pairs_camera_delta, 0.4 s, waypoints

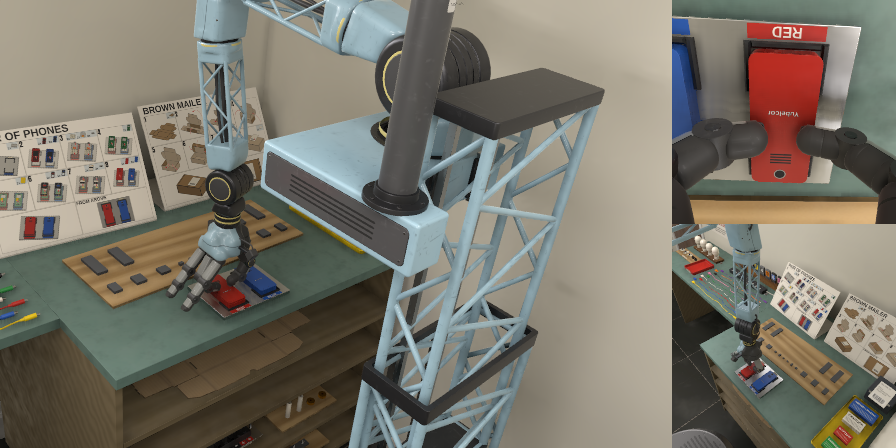R -269 149 1696, -13 87 48, -72 26 -65, 20, tips 0 -24 157, 30 122 159, 0 19 159, -30 124 158. Camera 1022, 13 -86 -49

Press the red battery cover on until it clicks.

position x=-1 y=+11 z=+6 grip=+1 thumb thumb_x=+0 thumb_y=+1 thumb_z=+1 index index_x=+0 index_y=+3 index_z=-2 middle middle_x=+0 middle_y=+2 middle_z=+1 ring ring_x=+0 ring_y=+1 ring_z=-1
